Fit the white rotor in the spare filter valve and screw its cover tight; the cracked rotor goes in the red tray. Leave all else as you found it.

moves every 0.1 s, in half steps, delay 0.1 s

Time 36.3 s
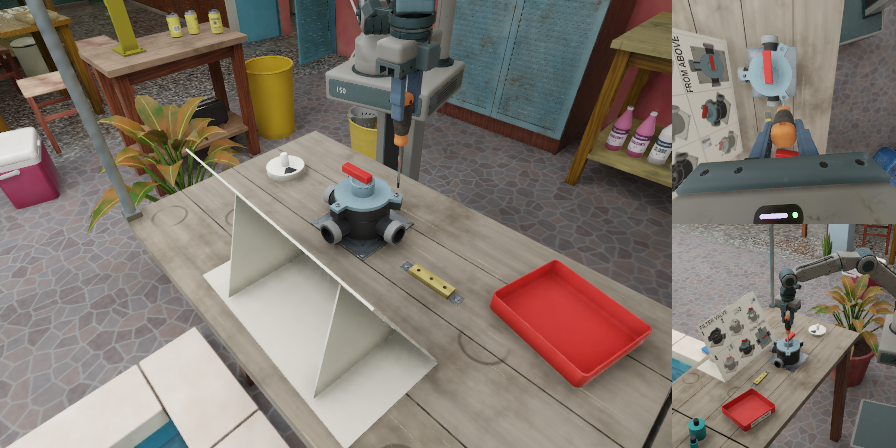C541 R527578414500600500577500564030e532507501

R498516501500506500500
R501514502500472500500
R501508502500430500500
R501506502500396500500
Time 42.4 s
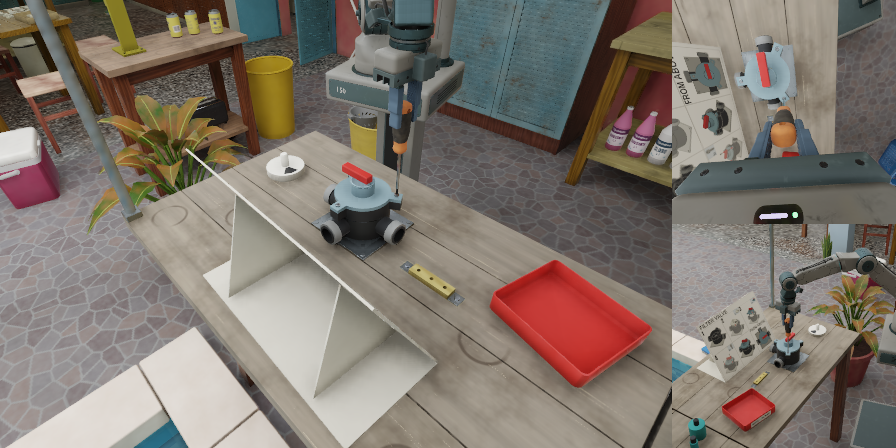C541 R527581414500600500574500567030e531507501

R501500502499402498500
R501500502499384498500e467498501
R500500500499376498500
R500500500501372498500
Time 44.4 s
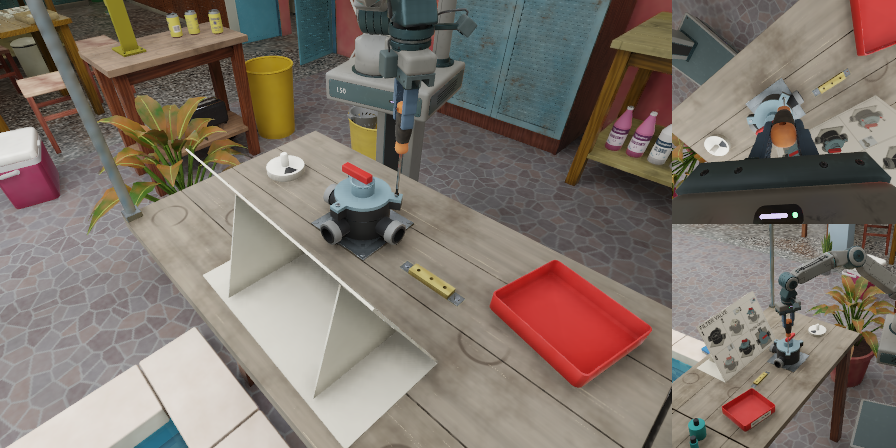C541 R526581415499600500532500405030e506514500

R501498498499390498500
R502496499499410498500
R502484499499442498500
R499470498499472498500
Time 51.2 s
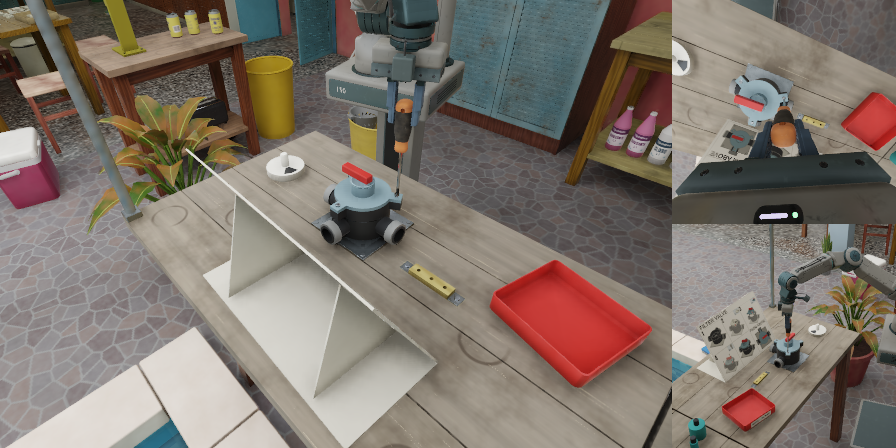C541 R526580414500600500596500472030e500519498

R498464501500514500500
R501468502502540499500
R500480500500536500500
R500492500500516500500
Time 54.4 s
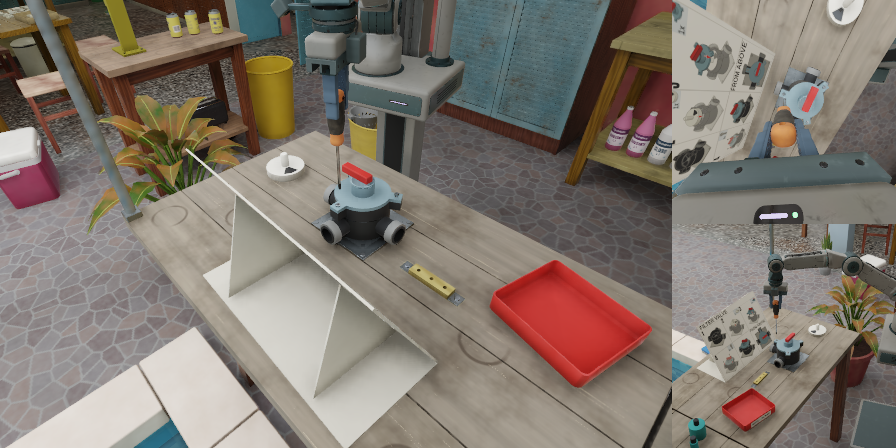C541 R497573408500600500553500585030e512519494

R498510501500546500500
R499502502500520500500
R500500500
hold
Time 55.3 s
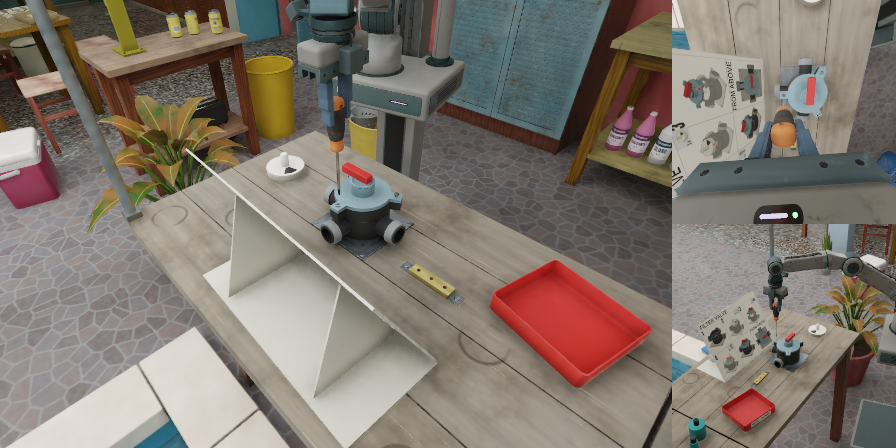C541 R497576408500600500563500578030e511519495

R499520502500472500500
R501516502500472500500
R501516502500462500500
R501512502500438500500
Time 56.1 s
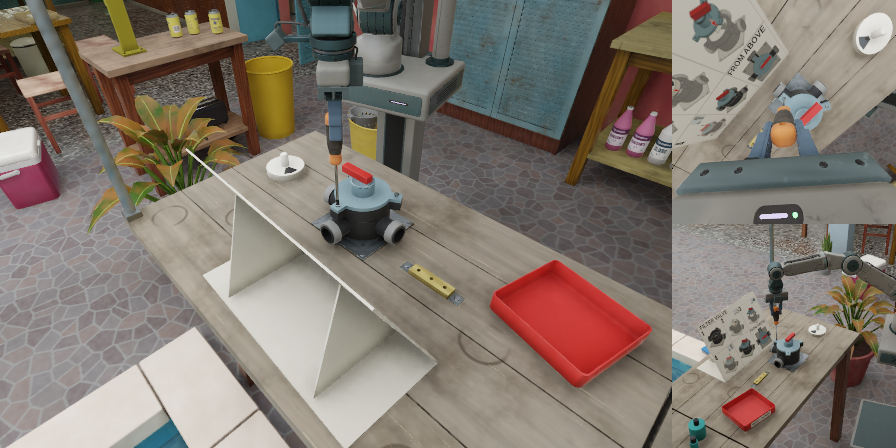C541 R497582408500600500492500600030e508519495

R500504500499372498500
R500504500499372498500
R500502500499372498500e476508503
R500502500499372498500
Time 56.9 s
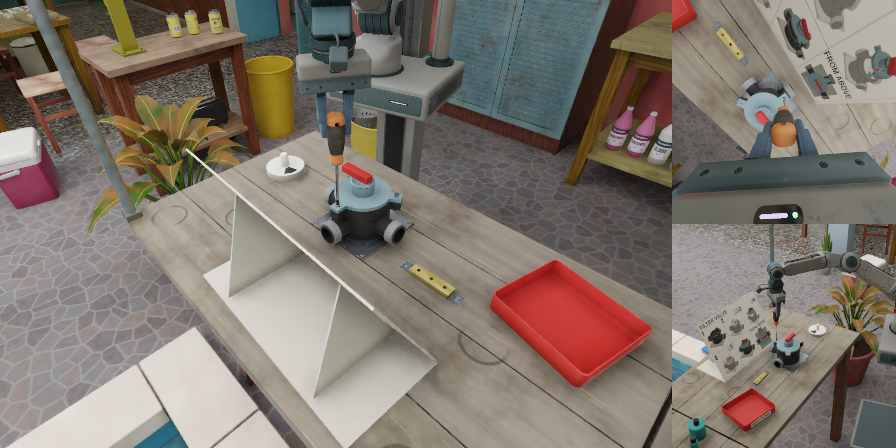C541 R496582409500600501408500461030e500522496

R499498498499372498500
R499498498499372498500e477512500
R499498498499374498500
R499498498498374499500
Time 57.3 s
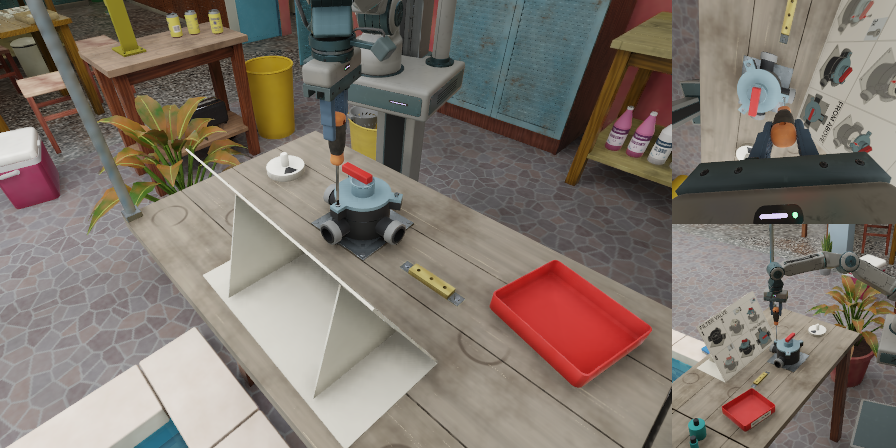C541 R496582408499600501474501404030e497524496

R499498498497374497500
R501498498498382499500
R501494498498402499500
R499482498498458499500
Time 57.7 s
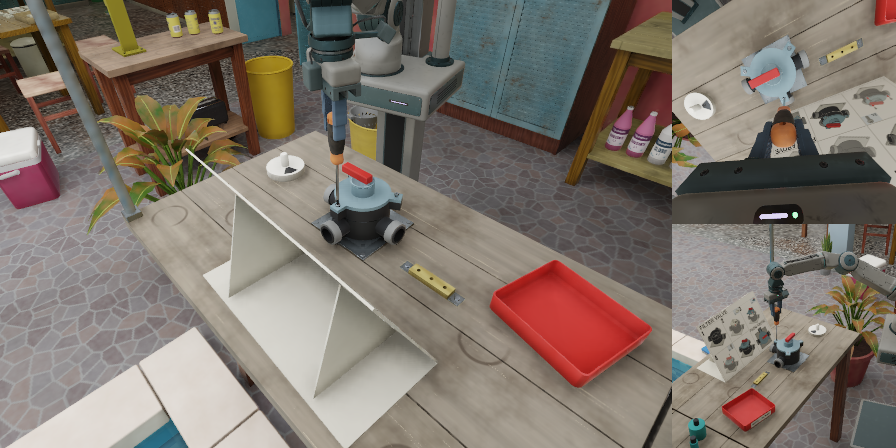C541 R496582408500600501547501412030e495525496

R499468498498518499500
R499462502499574498500
R501468502500608500500
R501480502500624500500e512492499
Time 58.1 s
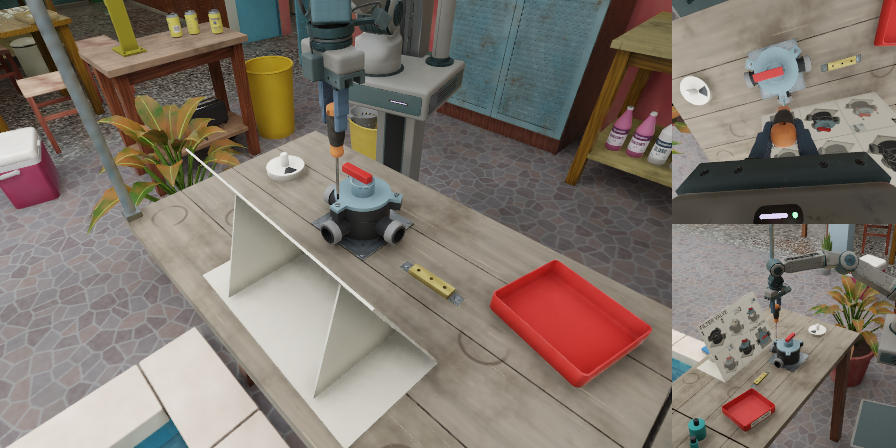C541 R496576408501600500536499407030e497523496

R501492502502626501500
R499498502502626499500
R501500502500626500500
R503498503500628500500
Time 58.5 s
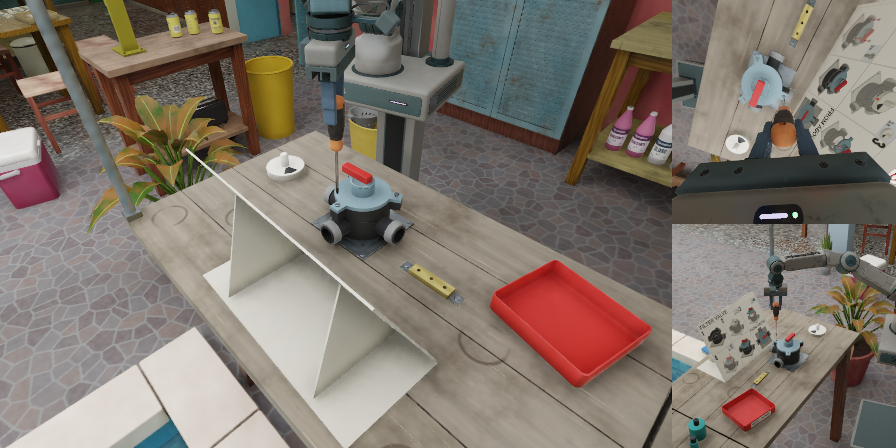C541 R496575408500600500450500413030e499522496

R502498501500628500500
R502500499500628500500
R502500501500626500500
R501498502500626500500
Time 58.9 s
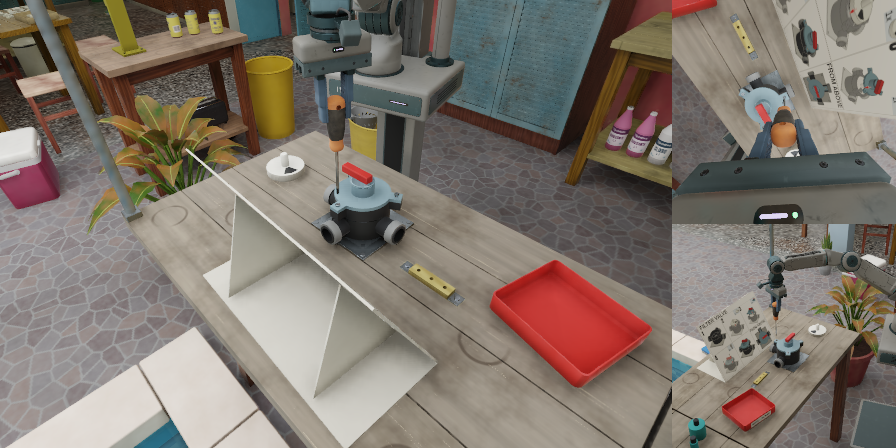C541 R497575408500600500403500474030e502520496

R500498500500626500500e511498495
R502498499502628499500
R500500500502628499500
R499498498501628502500
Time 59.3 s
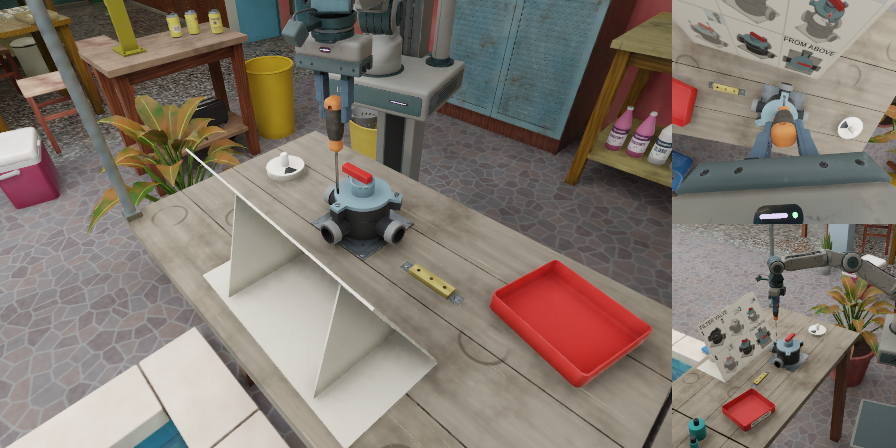C541 R497575408500600500426500567030e506520496

R499498498499628502500
R499498498498626501500
R498498501500626500500
R498498501500626500500
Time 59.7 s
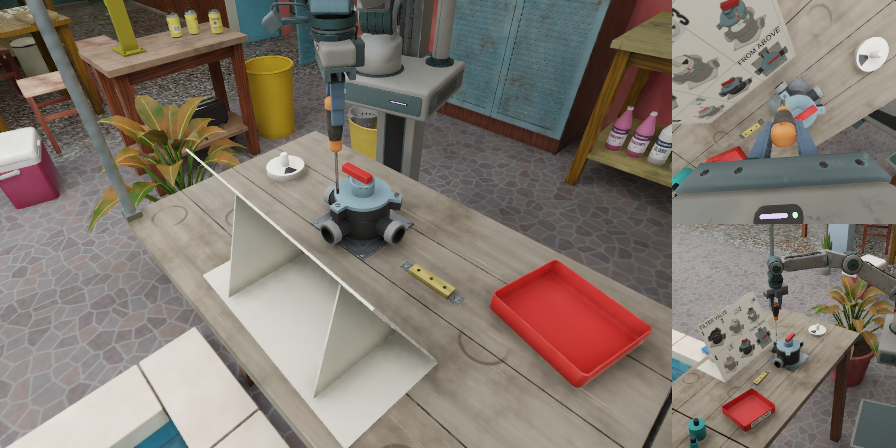C541 R497574408500600500506500600030e509519495

R500500500501616502500e507502496
R500500500500576500500
R498500501500534500500
hold
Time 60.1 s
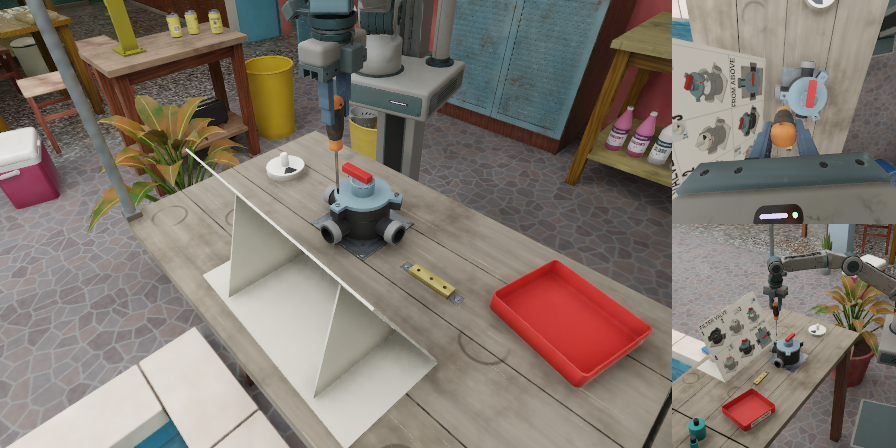C541 R497575408500600500565500576030e510519495

hold
R500498500500500500500
R500498500
R501506502500518500500
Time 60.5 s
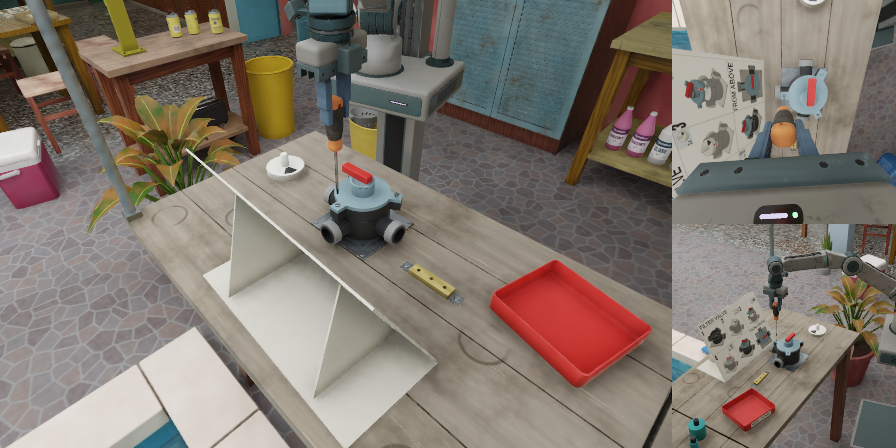C541 R497575408500600500568500573030e510519495

R501518502500548500500
R501526502500562500500
R498522501500552500500
R498518501500522500500
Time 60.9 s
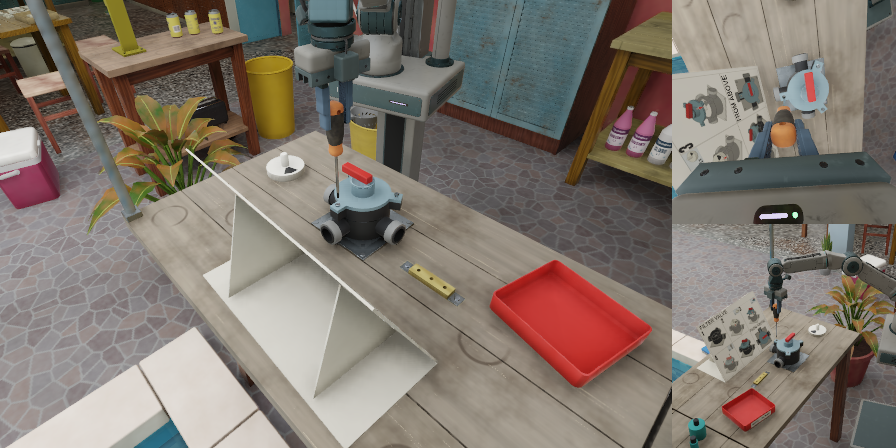C541 R497579408500600500587500549030e511519495

R500516500500490500500
R502514501500450500500
R502506501500410500500
R502500501499384498500
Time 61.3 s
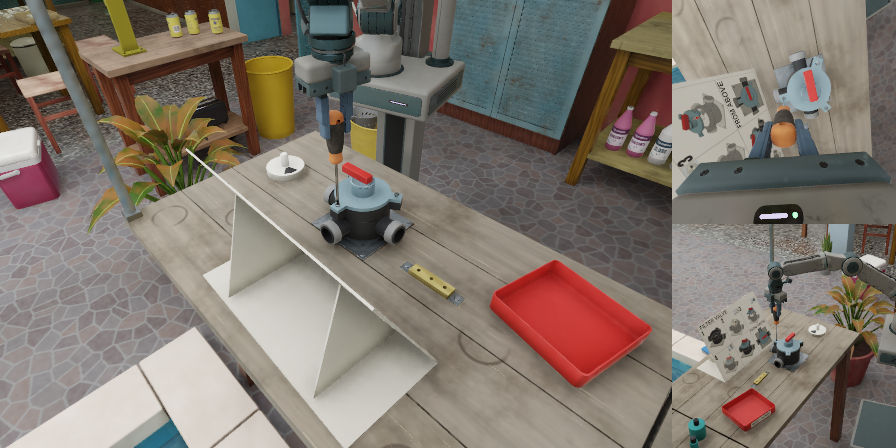C541 R497582408499600500578500562030e510519495

R501500502499376498500
R501500502499374498500
R501500502499372498500
R500500500499372498500
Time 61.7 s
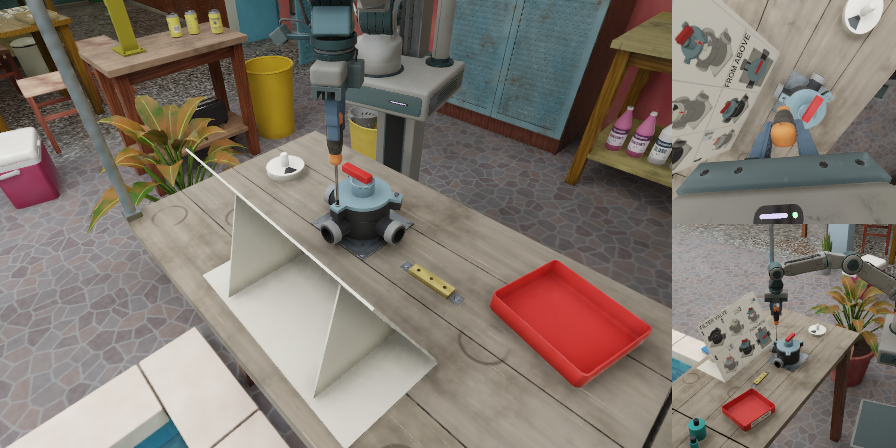C541 R497582408499600500502500600030e507519496

R500500500499374498500
R500498500499374498500e476506503
R500498500499372498500
R500498500499372498500
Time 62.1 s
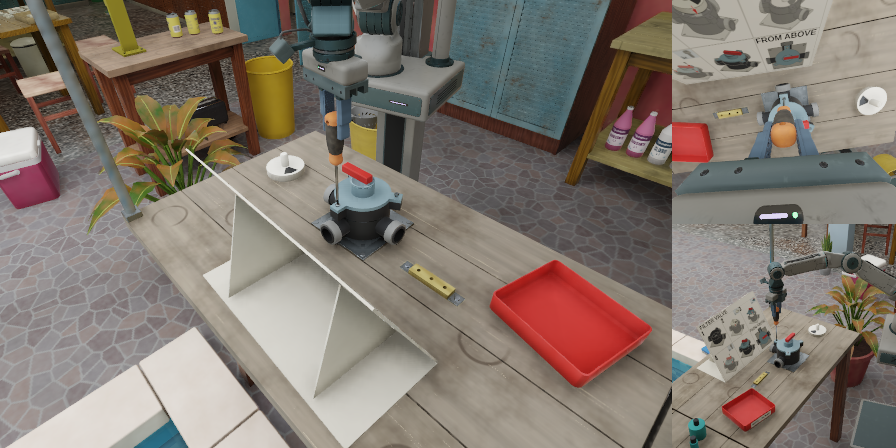C541 R497582408499600500423499564030e503520496

R501498502499372498500
R502498501499372498500
R500498500499374498500
R500498500499374498500
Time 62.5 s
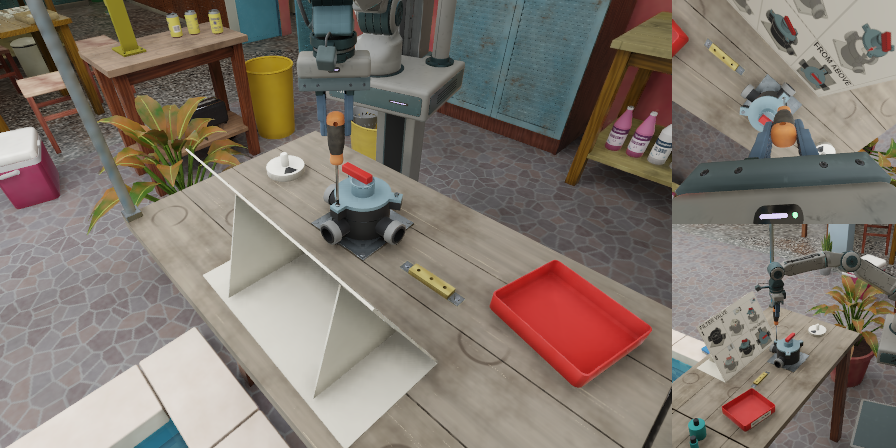C541 R497582409499600500400499491030e501521497

R500498500499372498500e476512503
R500498500499372498500
R498498501499374496500
R499498498499374496500
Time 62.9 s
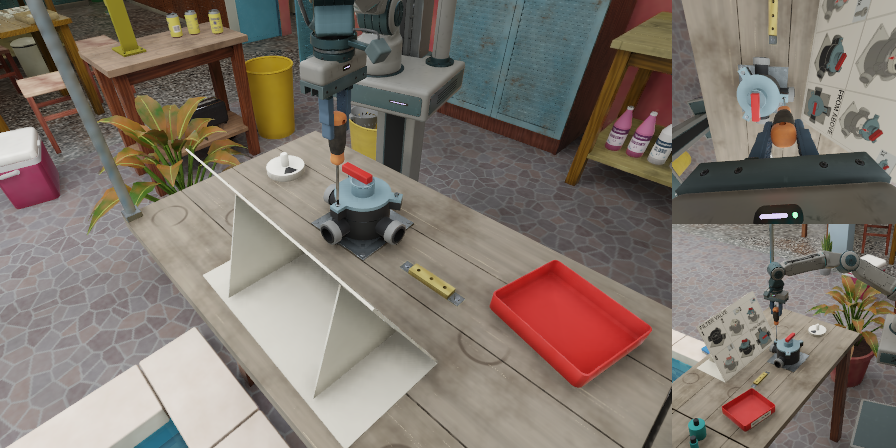C541 R496582409499600500454500411030e496524497

R501498498499372498500
R501498498499372498500
R500498500499374498500
R500490500499410498500
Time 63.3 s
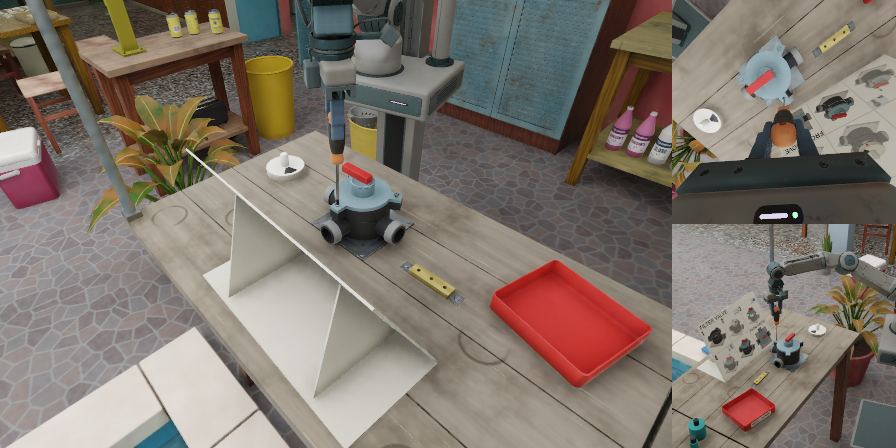C541 R496582408499600501530501405030e495525496

R500474500499476498500
R500464500499544498500
R500464500500594500500e514492498
R499474502500618500500e513490501
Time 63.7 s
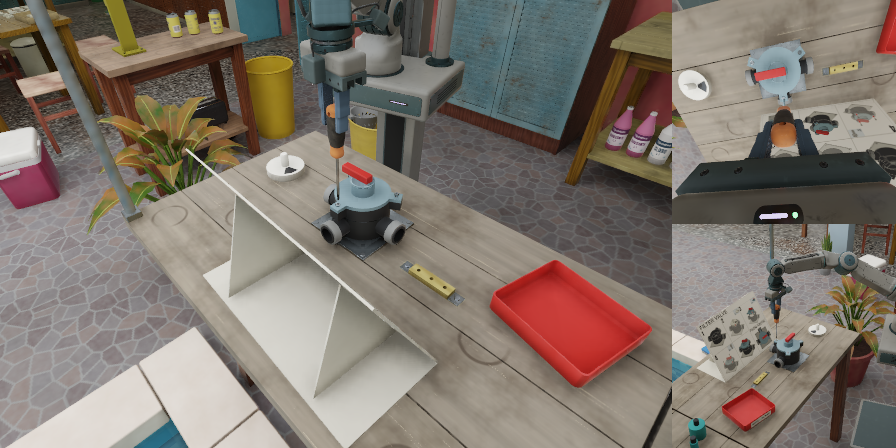C541 R496577408501600500546500411030e496525496

R499488502501626502500e511488503
R501496504501626502500e511488503
R503498503500626500500
R502500501500626500500
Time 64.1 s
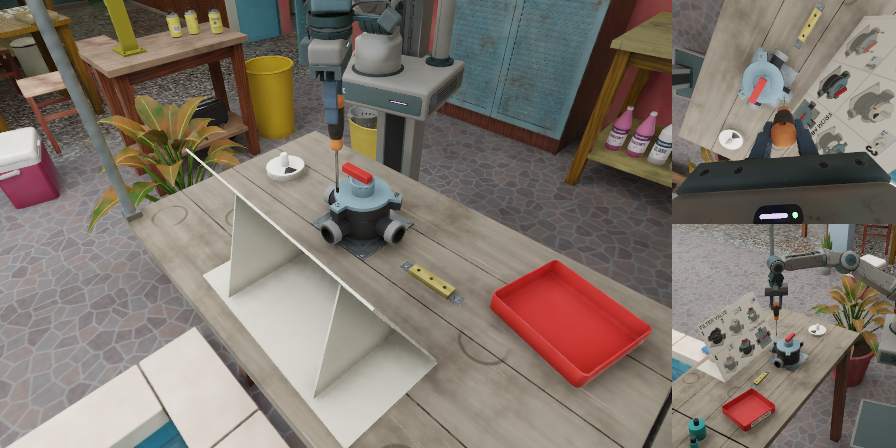C541 R496574409500600500471500404030e497523496

R501498502500628500500
R502500499500628500500
R502498501500628500500
R501498502500626500500
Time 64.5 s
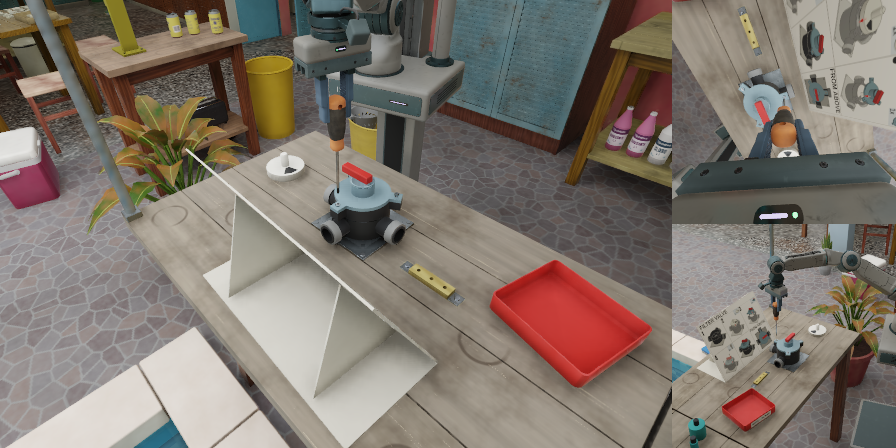C541 R497575409500600500404500474030e501520497

R502498499500626500500
R501498498500628500500
R501498498500628500500e512500497
R500498500500628500500
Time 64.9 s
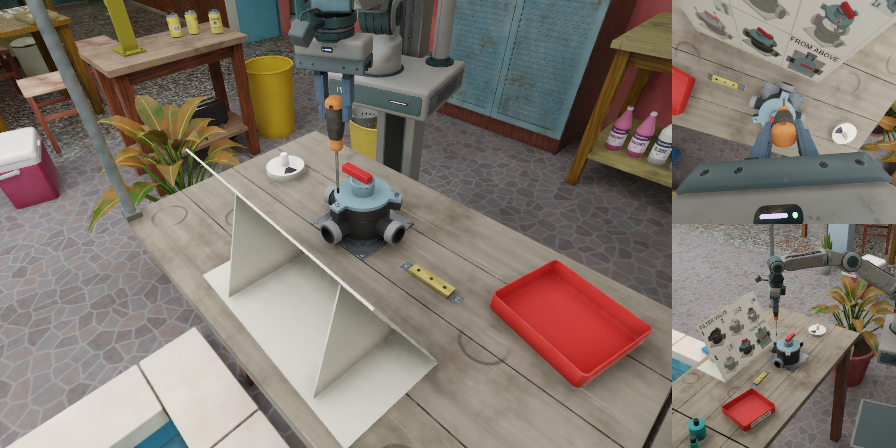C541 R497574408500600500419500559030e504519496

R500498500500626500500
R499498498500626500500
R499500498500628500500
R498500499501628502500
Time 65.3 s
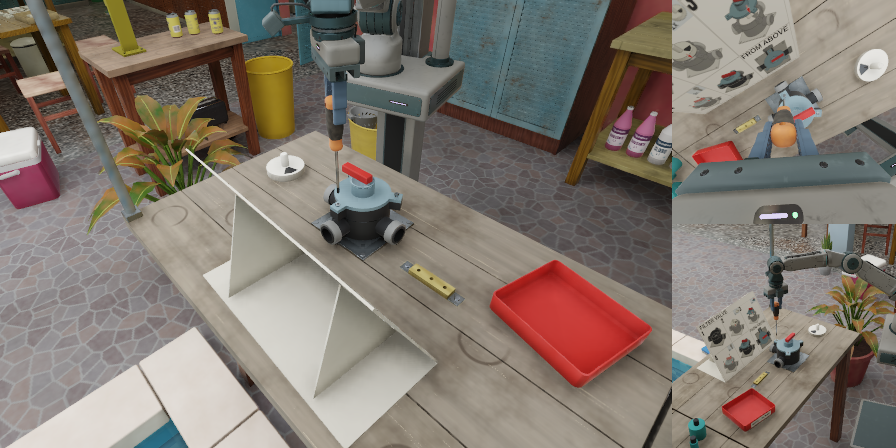C541 R497574408500600500495500600030e507519495

R498498501501624502500
R498498501500598500500
R498498501500554500500
R498500501500518500500
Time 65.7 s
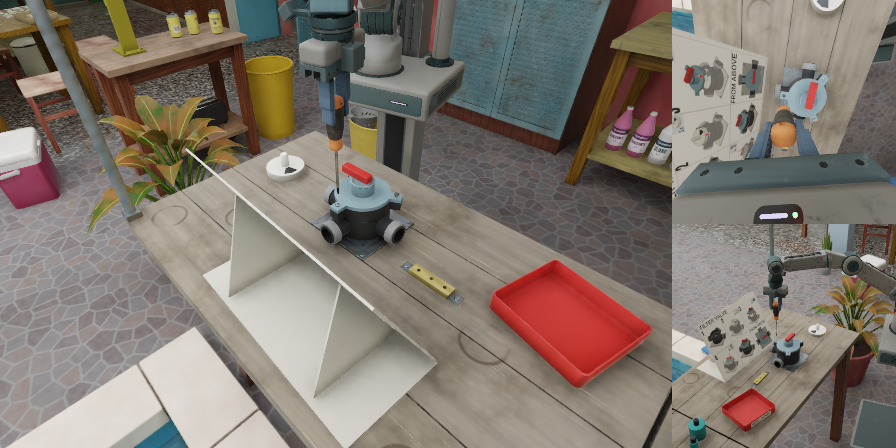C541 R497574408500600500562500579030e510519495

hold
hold
hold
R500512500500534500500e496500501
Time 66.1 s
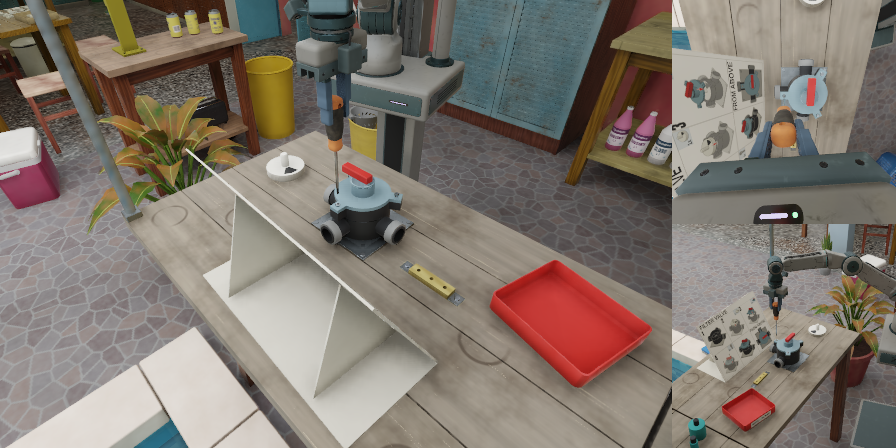C541 R497574408500600500568500573030e510519495

R500524500500564500500
R500526500500564500500
R500520500500540500500
R500516500500506500500
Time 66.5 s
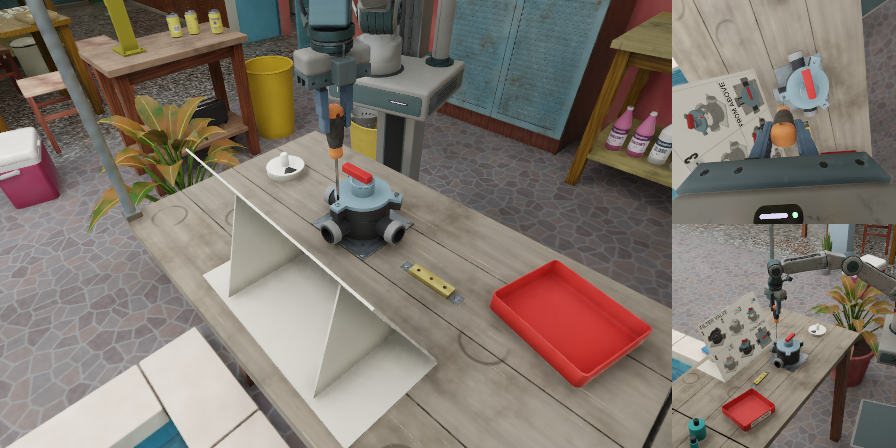C541 R497579408500600500590500543030e510519495

R499516502500476500500
R501510502500454500500
R501506502500438500500
R500506500502412501500
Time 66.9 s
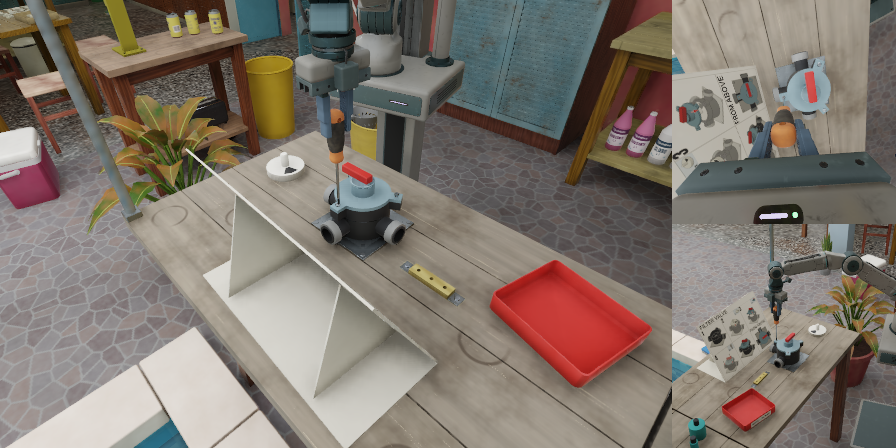C541 R497581408500600499580500560030e510519495

R500506500500388500500
R499506502500374500500
R499506502500370500500
R498504501500370500500e476506504
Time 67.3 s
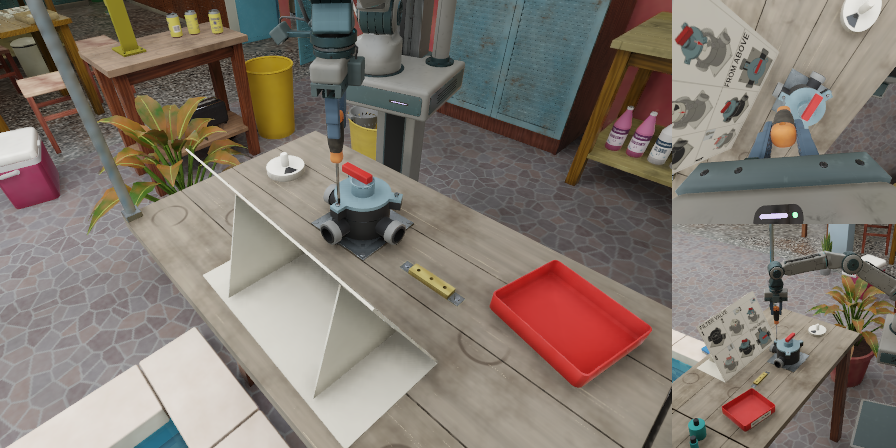C541 R497581408500600500515500599030e507519495

R498504499500372500500
R498504499499372498500
R498504499498370499500
R500502500498370499500
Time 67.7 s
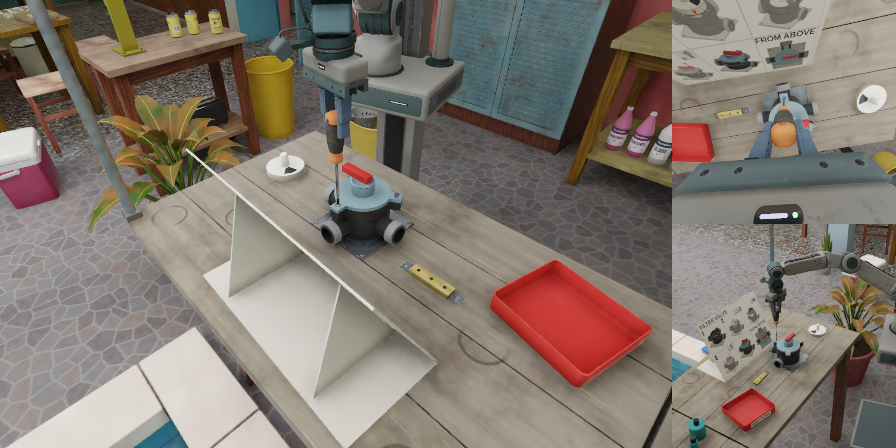C541 R497581408500600501424499565030e503521496

R501500502499372498500
R500500500499372498500
R500500500499372498500e476510503
R500500500499374498500
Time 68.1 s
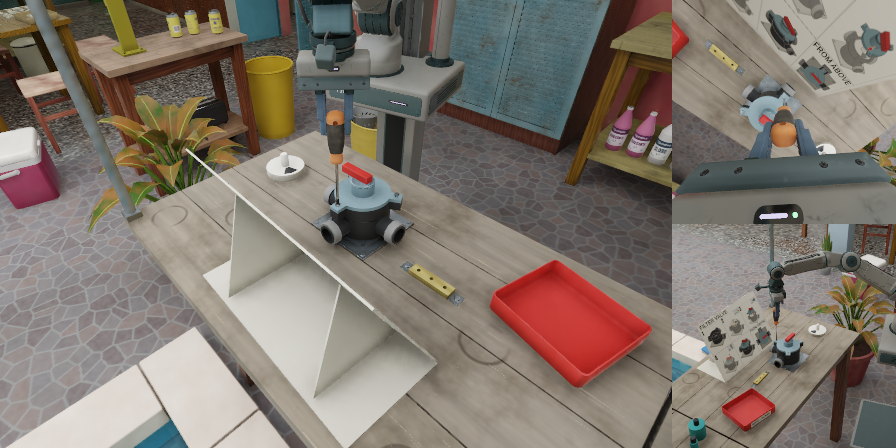C541 R497581409499600500402499480030e499522496

R499500498499374498500
R499500498499372498500
R499500498499372498500
R499500498499374498500
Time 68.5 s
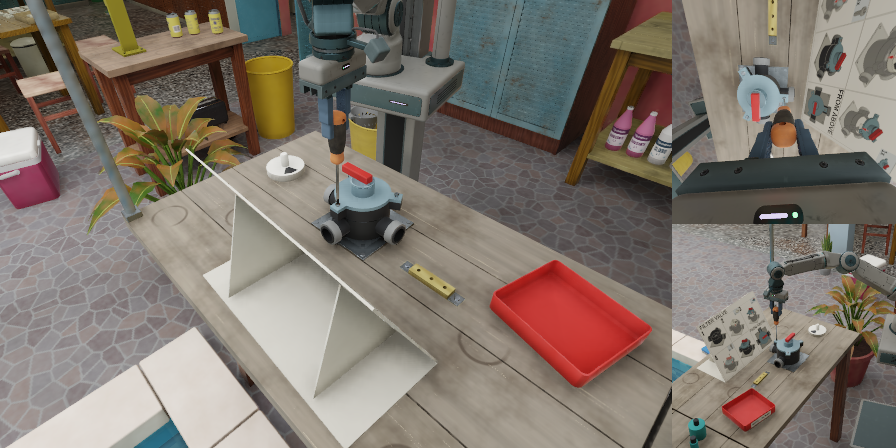C541 R496581409499600501454500411030e496524496

R499498498499374498500
R499498498499372498500e482514501
R499498498499376498500
R499500498499398498500
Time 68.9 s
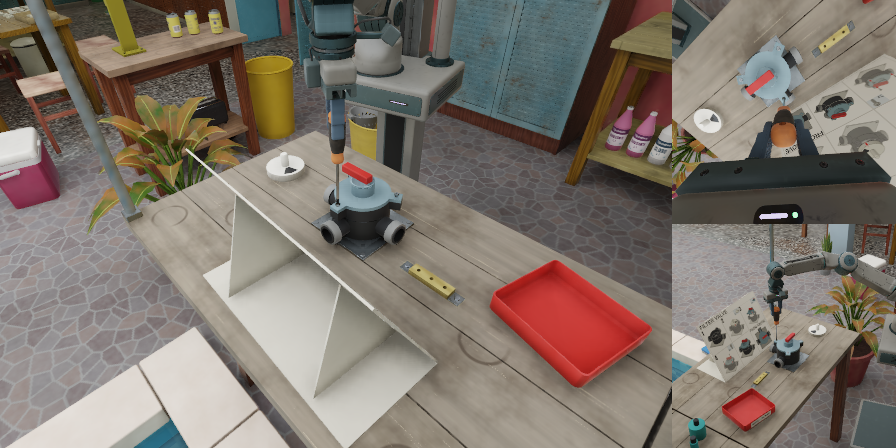C541 R496581408499600501540501408030e494527496

R502496499499428498500
R502482499499478498500
R500468500499526498500
R496464501498574501500
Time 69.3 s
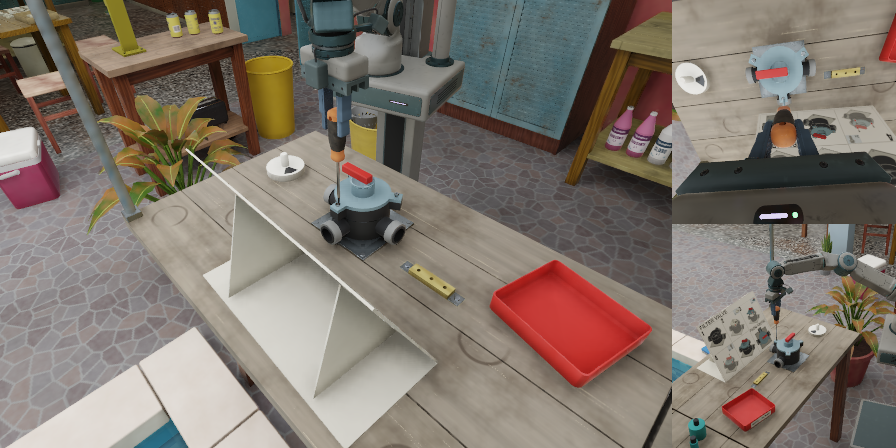C541 R496579408500600500562500422030e493527496

R499468502500608500500
R501480502500624500500e511490501
R501492502500626500500
R501500504501626502500
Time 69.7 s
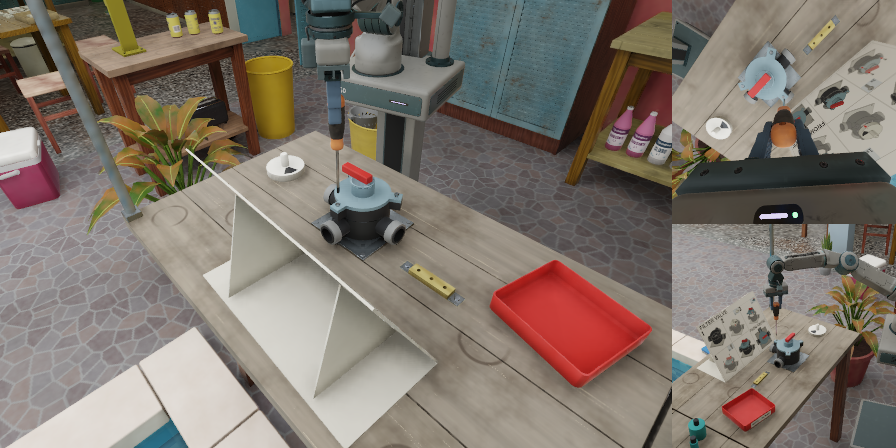C541 R496574408500600500493500400030e496525496

R501498504500628500500
R502498501500628500500
R501498502500626500500
R502500501500626500500
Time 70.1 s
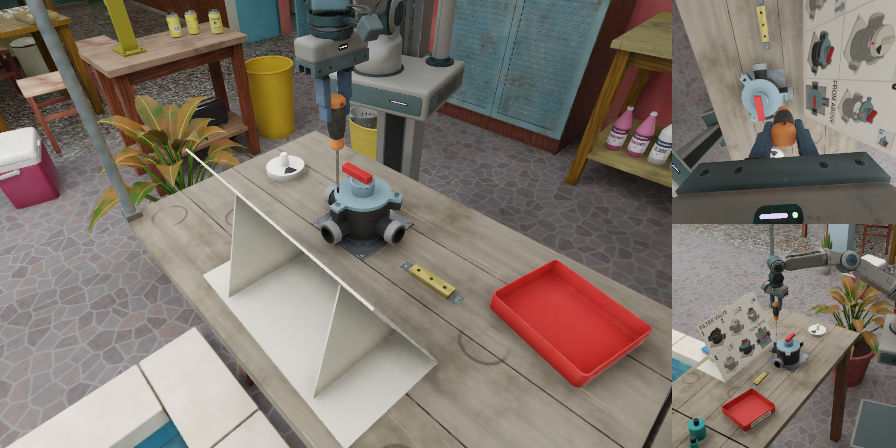C541 R496574409500600500412500453030e499521497

R502500501500628500500e510496499
R502498501500628500500
R500498500500628500500
R502498499500626500500
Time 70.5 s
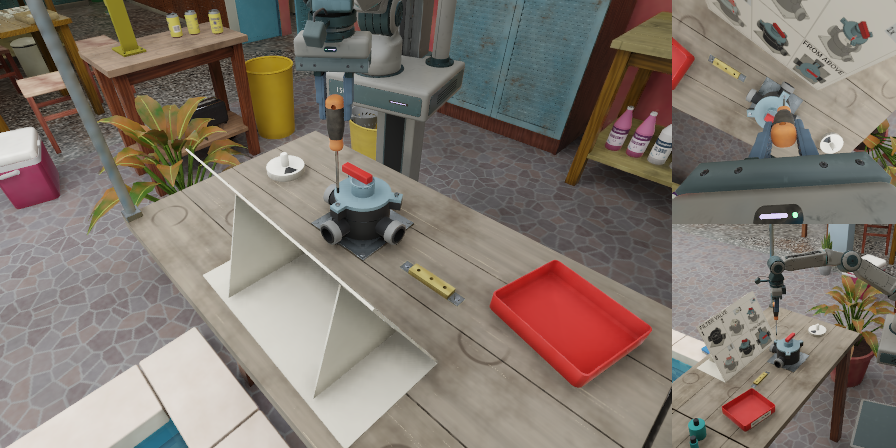C541 R497574409500600500408500540030e502520497

R502500499500626500500
R499500498500628500500
R499498498500628500500
R499498498500626500500e510498497
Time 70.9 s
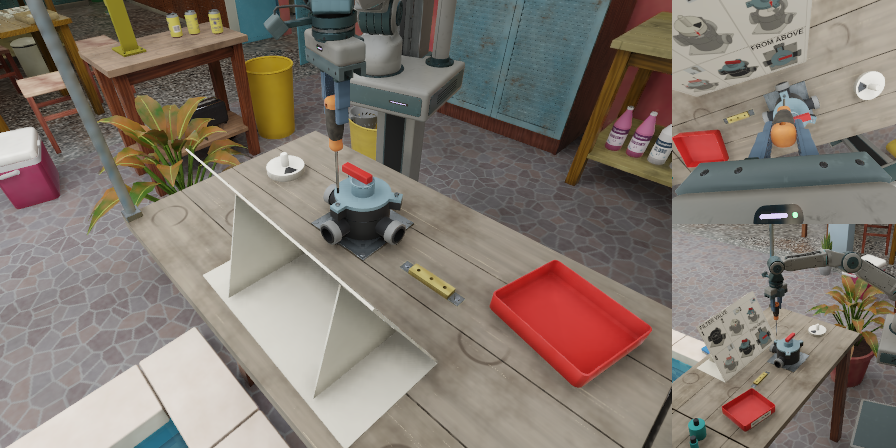C541 R497574408500600500473500596030e506519496

R499498498500626500500
R498498499500626500500
R498498499501618502500
R500498500501578502500
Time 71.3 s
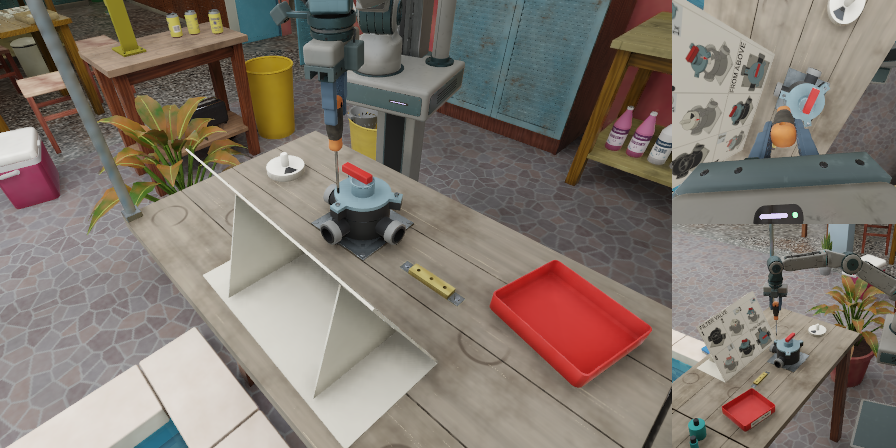C541 R497574408500600500548500588030e507519495

R500500500500534500500
hold
hold
hold
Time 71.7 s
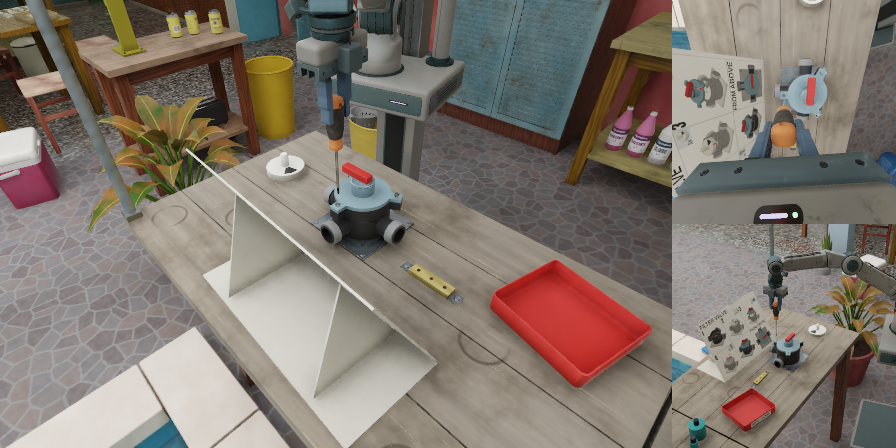C541 R497574408500600500568500573030e509519495

R499512502500536500500
R499524502500570500500
R498526501501572502500
R498520501501546502500
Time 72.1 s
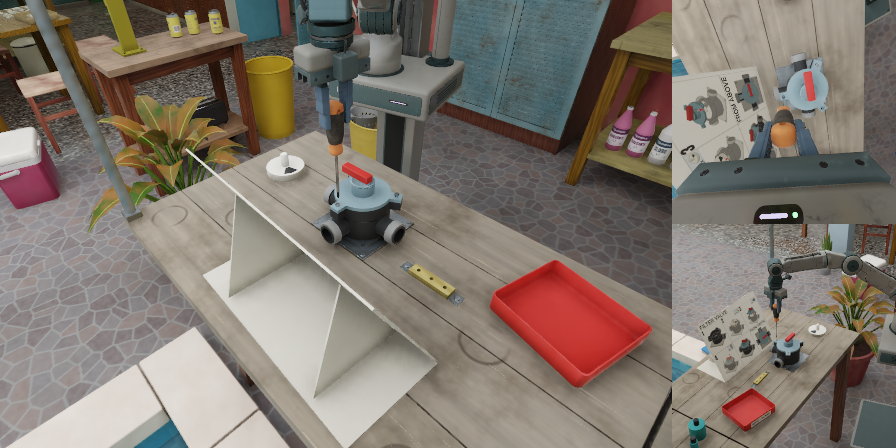C541 R497578408500600500587500549030e509519495

R500518500500508500500
R500514500500476500500
R501508502500452500500
R502502501500434500500e484502502
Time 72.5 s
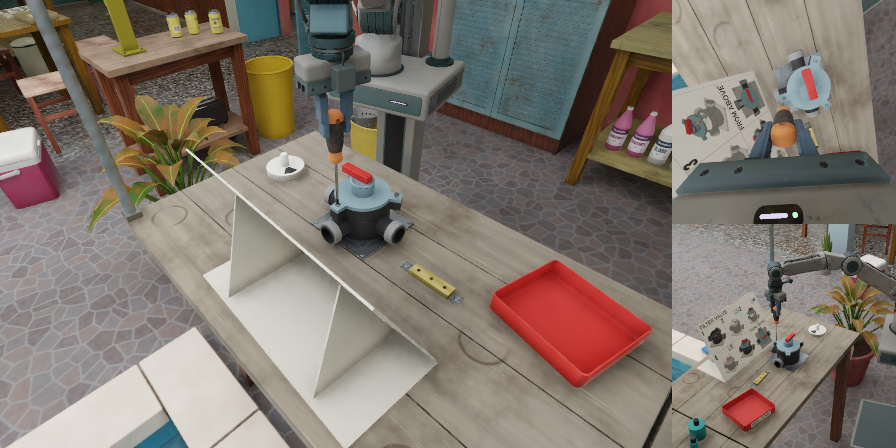C541 R497581408500600500585500553030e509519495

R502500499499408498500
R500500500499386498500
R501500502499376498500
R501500502499374498500
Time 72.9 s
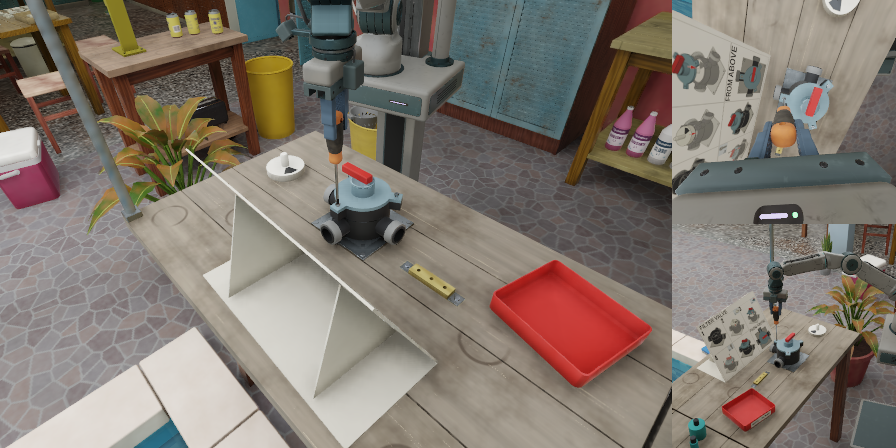C541 R497581408499600500537500593030e507520495

R500500500499374498500
R500500500499372498500
R500500500499372498500
R500500500499372498500e476510503
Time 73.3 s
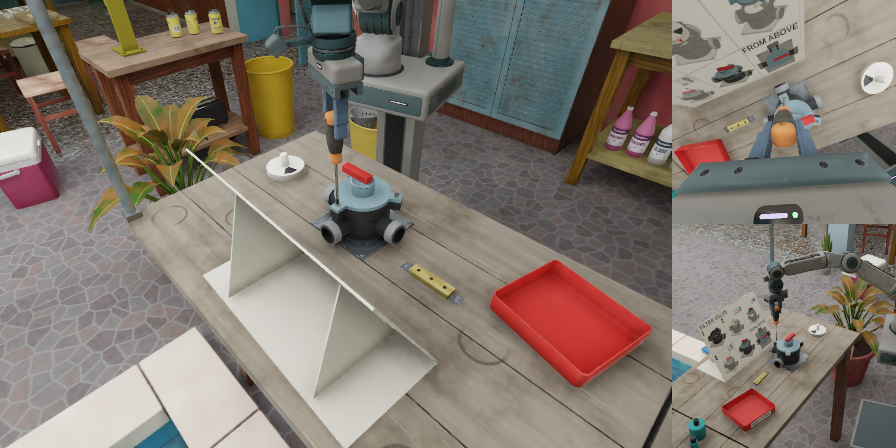C541 R497581408500600500451499587030e504520496

R500500500499374498500
R500498500498374499500
R500498500498372499500
R500498500499372498500
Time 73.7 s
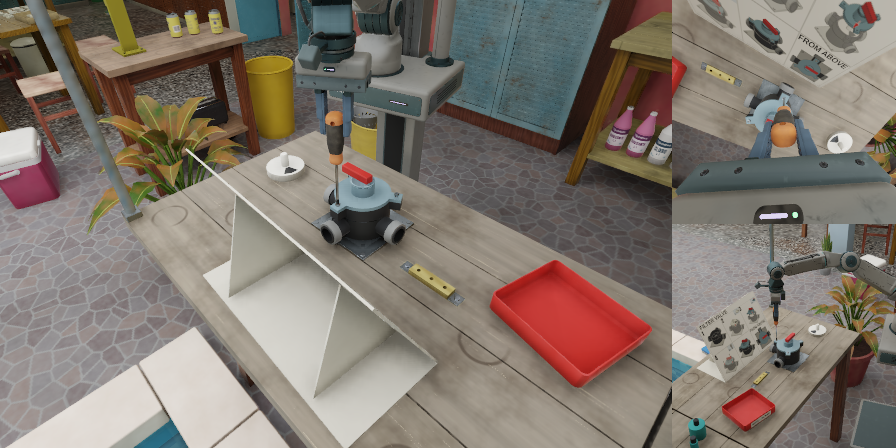C541 R497581409499600501400499505030e499522496

R499498498499372498500
R499498498499374498500
R500496500498374499500e475512501
R500496500498372499500
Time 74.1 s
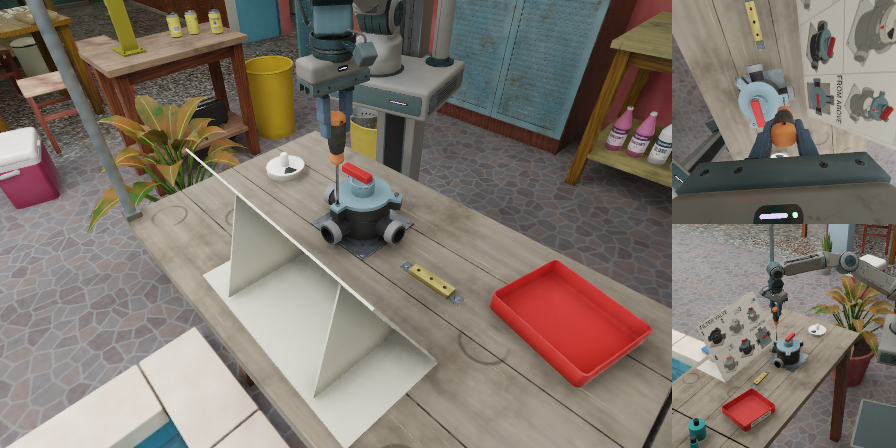C541 R496581408499600501433500426030e496525496

R498498499499372496500
R499498498499372498500
R499500498500374500500
R499498498498378499500
